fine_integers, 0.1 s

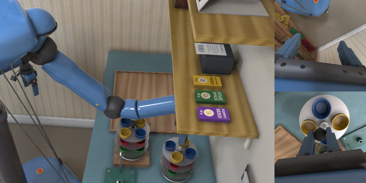R 423 -684 1055, 0 0 -100, -94 -34 0, 30. L 180 206 906, 1 0 -100, 0 100 0, 94. Base. Camera -373 -1149 2085, 55 52 -65, 71 -70 5
42296,-68398,105495,-25701,18000,28,3050,18036,20644,90649,20,31342,-17,9400,0,0,0

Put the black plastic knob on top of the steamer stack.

41097,-68721,105263,-25856,17930,6,2448,18067,20697,90632,20,31344,-23,9400,0,-3,1
